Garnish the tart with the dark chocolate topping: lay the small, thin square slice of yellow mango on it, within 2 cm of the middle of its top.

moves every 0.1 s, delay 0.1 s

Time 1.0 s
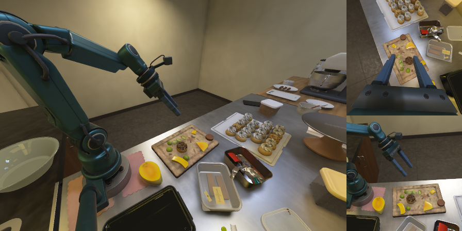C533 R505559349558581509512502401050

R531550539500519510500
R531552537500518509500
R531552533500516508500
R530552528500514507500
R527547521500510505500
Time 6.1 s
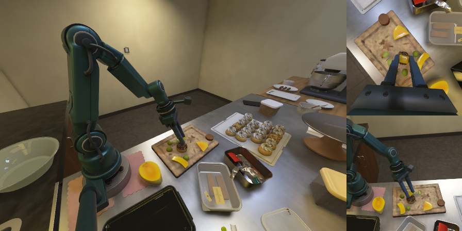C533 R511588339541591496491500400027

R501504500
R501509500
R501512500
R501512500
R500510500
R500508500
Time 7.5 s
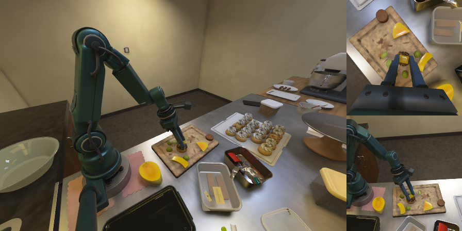C533 R511593339541591496491500400027

hold
hold
hold
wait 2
R500496500
R500490500
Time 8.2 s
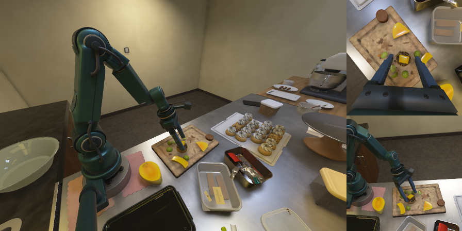C533 R511593339541591496491500400061

R498479501
R494468501
R489459501
R485456502
R484460502
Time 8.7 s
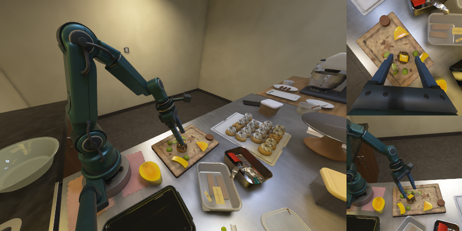C533 R510584339541591496491500400061

R487469502
R491480501
R495490500
hold
hold
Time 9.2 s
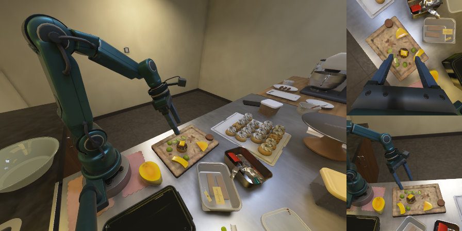C533 R505573340541591496491500400061

hold
hold
hold
hold
hold
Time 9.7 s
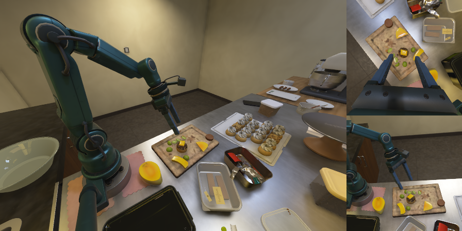C533 R505572340541591496491500400061

hold
hold
hold
hold
hold
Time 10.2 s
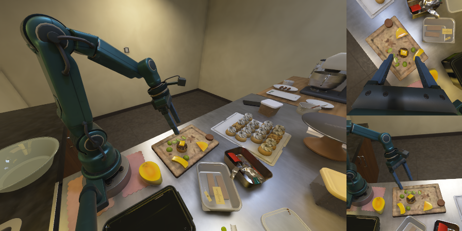C533 R505572340541591496491500400061

done
